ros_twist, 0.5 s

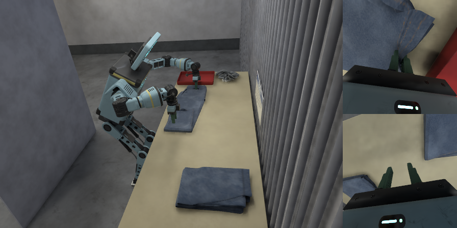R 493 -395 210, 1 0 -100, 1 100 0, 40. L 529 416 18, 0 -16 -99, 2 99 -16, 9. Base. Camera 844 -1711 1127, -23 81 -54, 97 20 -10

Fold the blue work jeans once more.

right_twist: {linear: {x: 0.000, y: 0.000, z: 0.000}, angular: {x: 0.00, y: 0.00, z: 0.00}}
right_gripper: {position: 0.040}
left_twist: {linear: {x: -0.002, y: -0.010, z: 0.067}, angular: {x: 0.08, y: 0.00, z: -0.01}}
left_gripper: {position: 0.005}
cmd_vel: {linear: {x: 0.000, y: 0.000}, angular: {z: 0.000}}
